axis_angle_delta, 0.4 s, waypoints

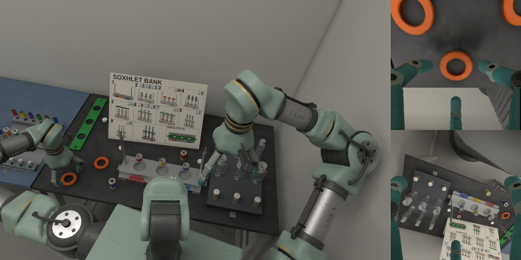R 310 -51 431, 0 0 -100, 0 100 0, 142, tips 0 -82 147, 71 41 147, -71 41 147. L 314 524 53, 0 0 -100, 64 -77 0, 74, tips 0 45 147, 39 -22 147, -39 -23 147. Base. Camera -122 -49 1008, 66 14 -74, 31 -95 10

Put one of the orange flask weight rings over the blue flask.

right rotation: 0.72 -0.68 0.11 0.1
left position: 0.0 0.0 -3.9; gripper: 7.4; thumb: 0.0 0.0 0.0; index: 0.1 -0.1 0.0; middle: 0.0 0.0 0.0
base: 0.0 0.0 0.0
